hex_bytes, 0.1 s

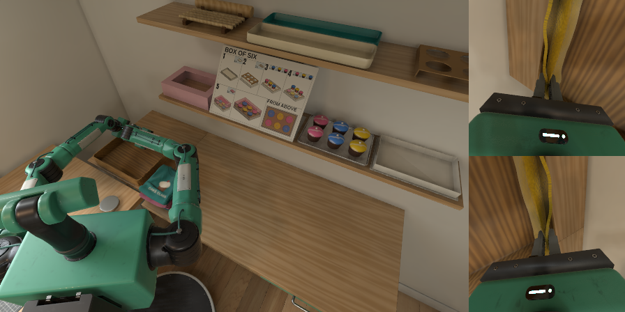R -467 968 968, 28 81 52, 39 -59 71, 9. L -623 968 1055, 28 81 51, -39 58 -71, 9. Base. Camera 1091, 0 75 66, 100 0 0

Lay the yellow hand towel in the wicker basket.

7FB7AD80B7E08087F8F447F9856815800800800F4F800800800
